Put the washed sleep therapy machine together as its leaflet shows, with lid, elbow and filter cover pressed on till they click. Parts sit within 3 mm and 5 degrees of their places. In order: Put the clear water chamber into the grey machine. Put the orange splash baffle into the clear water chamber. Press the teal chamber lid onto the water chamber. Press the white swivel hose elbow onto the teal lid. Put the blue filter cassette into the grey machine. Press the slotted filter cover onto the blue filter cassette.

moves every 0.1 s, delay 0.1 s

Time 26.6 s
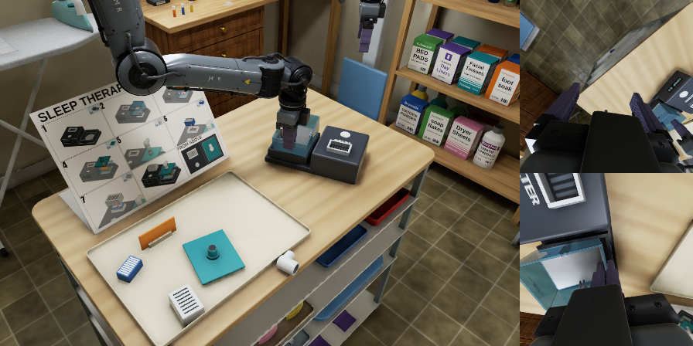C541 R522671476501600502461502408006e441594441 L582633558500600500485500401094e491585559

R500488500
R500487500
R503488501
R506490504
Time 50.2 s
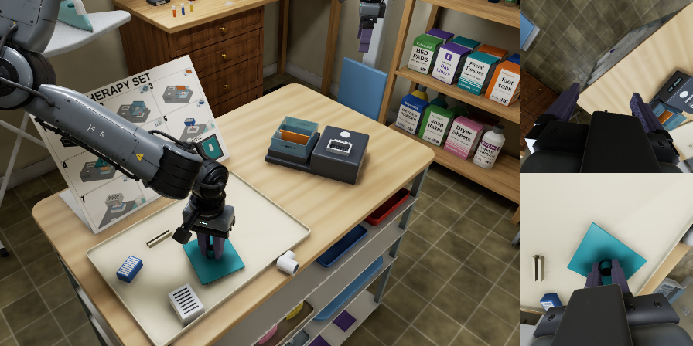C541 R476681393500600500596500471021e405579397 L582633558500600500485500401094e491585559

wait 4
R500492500
R502483503500501500500e496501504
R509478516500504500500
R517478531500508500500
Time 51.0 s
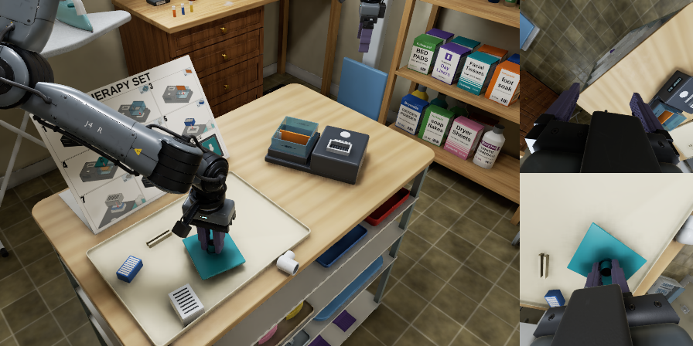C541 R476676394500600500595500470021e404579398 L582633558500600500485500401094e491585559

R523481540500510500500
R525486544500512501500
R526488546501512501500
R527487546501512500500e521519542
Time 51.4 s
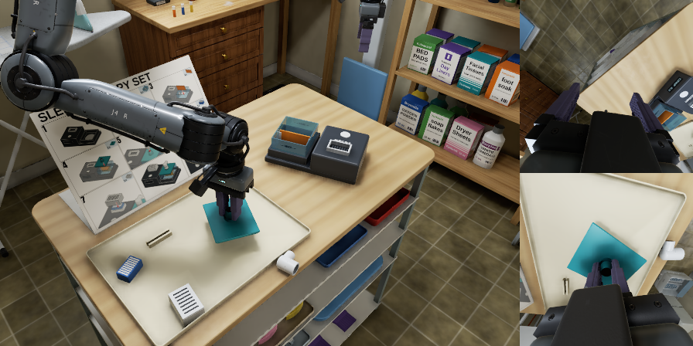C541 R486668413500600500589500454021e408586409 L582633558500600500485500401094e491585559

R526487545500512500500e520516544
R526488546500512500500e520512541
R526488546500512500500
R526487546500512500500
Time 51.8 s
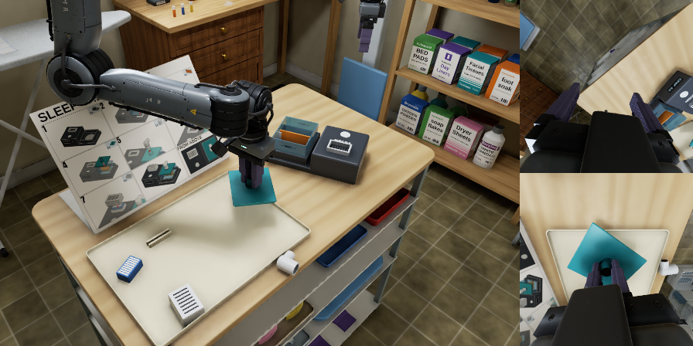C541 R498662433500600500579500438021e418593427 L582633558500600500485500401094e491585559

R525487546500512500500
R525487545500512500500
R526487545500511500500
R526487545500511500500
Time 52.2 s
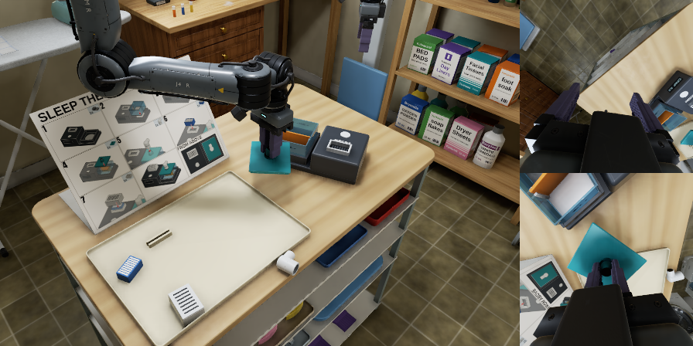C541 R509657454500600500566500425021e427595439 L582633558500600500485500401094e491585559

R526487546500512499500
R526487546500512499500
R526488546501512500500
R525490544501512500500
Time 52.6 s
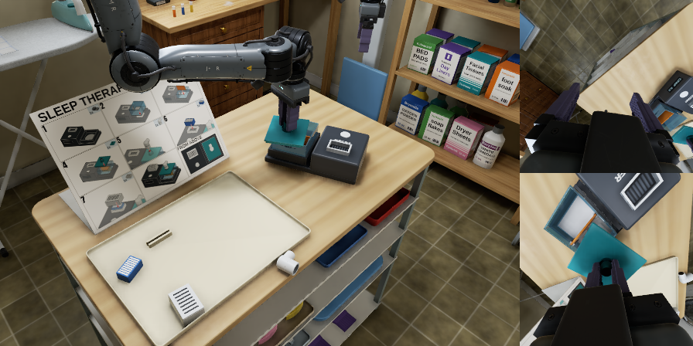C541 R521651474500600499551499414021e439594444 L582633558500600500485500401094e491585559

R521502538500510500500
R516515529500507500500
R509520515501504499500
R503519505
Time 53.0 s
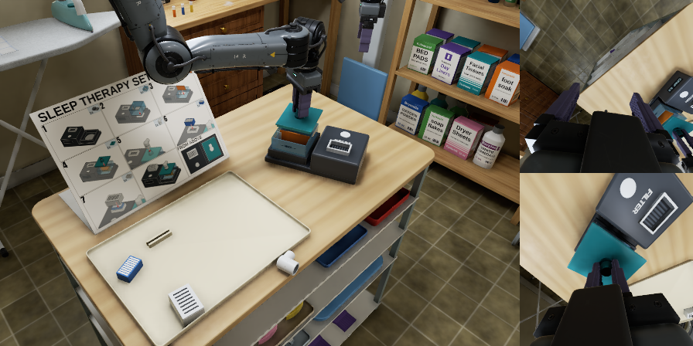C541 R530654490500600499539499408021e453592447 L582633558500600500485500401094e491585559

R499512500
R499504499500500500500
R500500499
hold
hold
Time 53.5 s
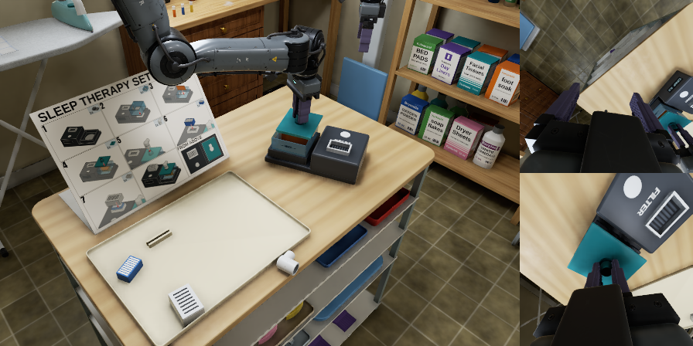C541 R530658490500600500538500407021e455591445 L582633558500600500485500401094e491585559

hold
R498501499500500498500
R496502499501500496500
R494503498501500496500
R494504498501500496500
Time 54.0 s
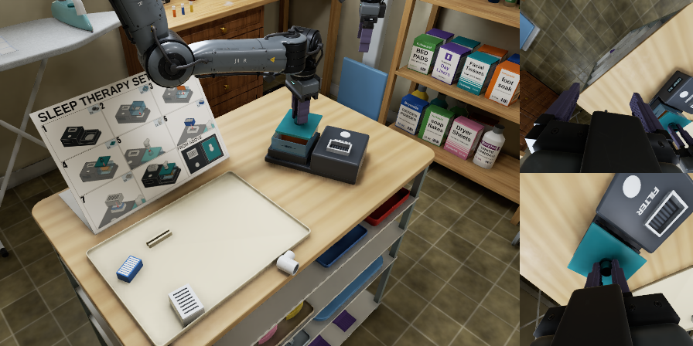C541 R529658490503600500538499407021e454592443 L582633558500600500485500401094e491585559

R496504500
R498504499
R498503499
R496502498
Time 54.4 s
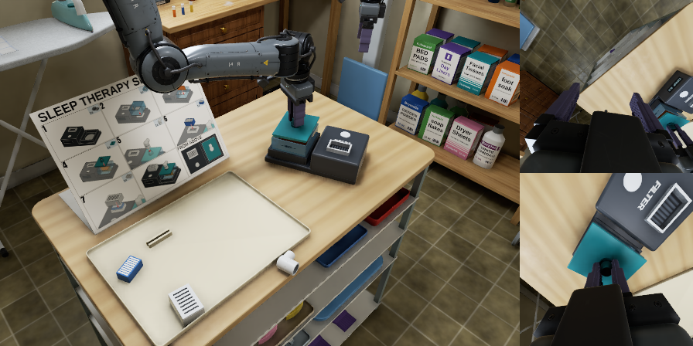C541 R527660489507600501538499407021e451593439 L582633558500600500485500401094e491585559

R497503498499500503500
R500504500499500505500
R501504501499500505500
R501502501499500504500
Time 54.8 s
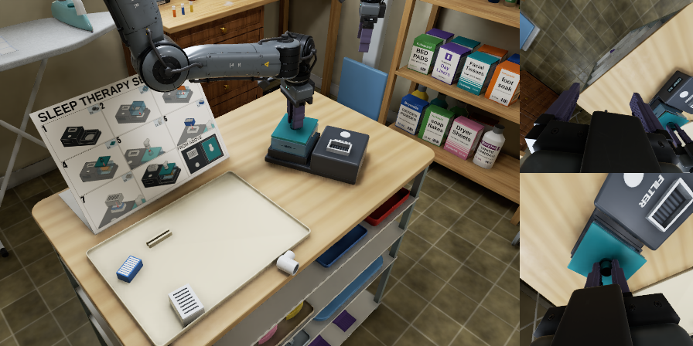C541 R526662489503600500538499408021e452593441 L582633558500600500485500401094e491585559

R501500501
hold
hold
R500507500
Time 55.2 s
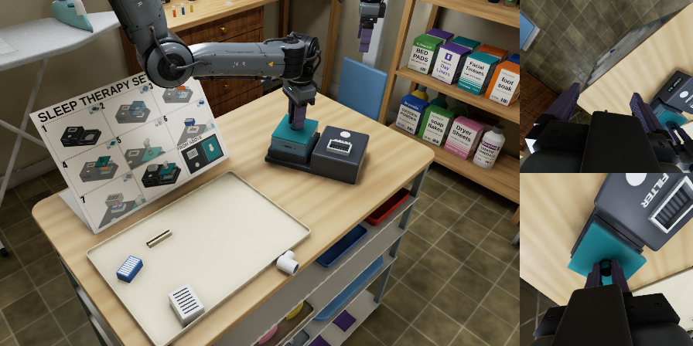C541 R527662489500600499538500407021e454592443 L582633558500600500485500401094e491585559

R500512500
R499506499
R499501499
hold
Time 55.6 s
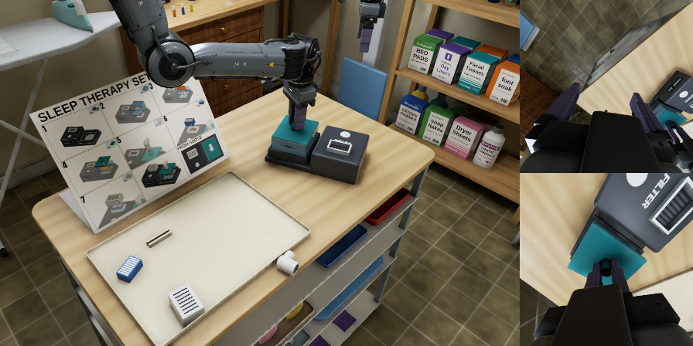C541 R527663489500600500538500408021e454592443 L582633558500600500485500401094e491585559

R499500500
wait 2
R500501500500500500521
R500500500
hold
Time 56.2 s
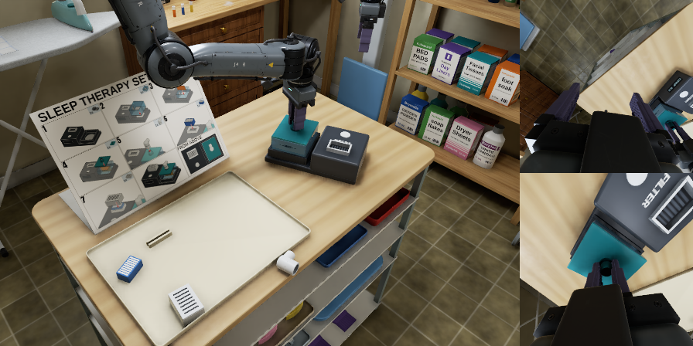C541 R527663489500600500538500408021e454592443 L582633558500600500485500401094e491585559

hold
hold
hold
hold
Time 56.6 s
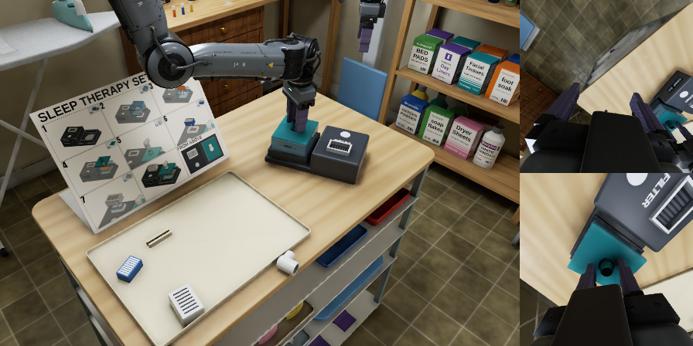C541 R527663489500600500538500408042e454592443 L582633558500600500485500401094e491585559

hold
R500492499
R500483498500499500500
R499474493499495499500
R498470484497490498515
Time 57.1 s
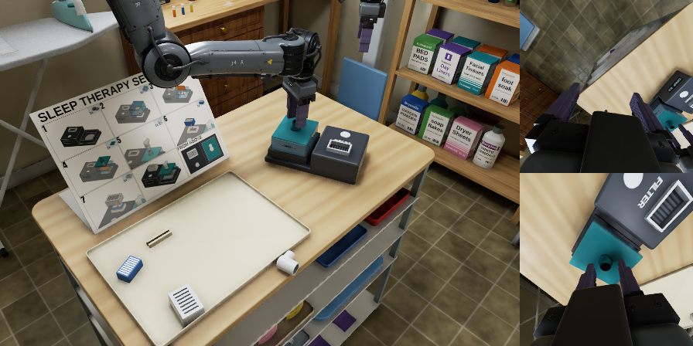C541 R527658488500600499540499408042e452592444 L582633558500600500485500401094e491585559

R497484470495482496500
R497501458493474495500
R496510452491471495500
R497511453490471495500e505494447
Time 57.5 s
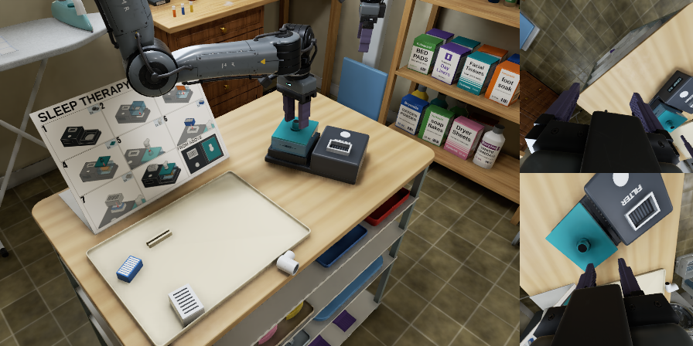C541 R525653473508599492566489426050e447594437 L582633558500600500485500401094e491585559

R497511454489471496500e510488442
R498511453489472497500
R497511454488472498500
R497510454487473498500
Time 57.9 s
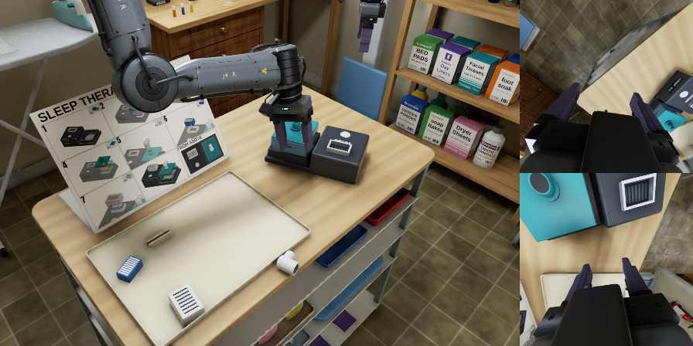C541 R524658453521596482590474465057e451588412 L582633558500600500485500401094e491585559

R496510454487473499500
R495511453486473500500
R496511454485474501500
R496511454484474502500
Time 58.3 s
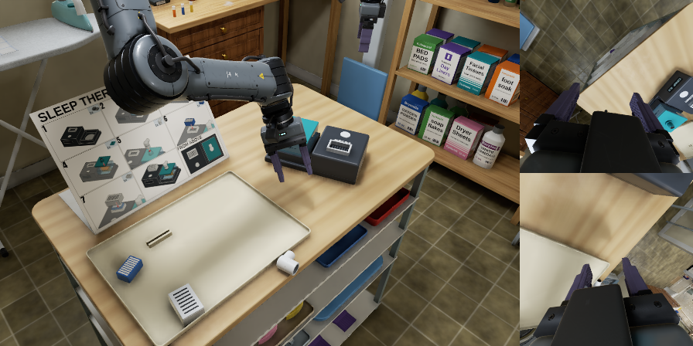C541 R523662432532591472595470511057e459573387 L582633558500600500485500401094e491585559

R495510454483474502500
R495510454483475502500
R495510454482476503500
R495510454481477504500
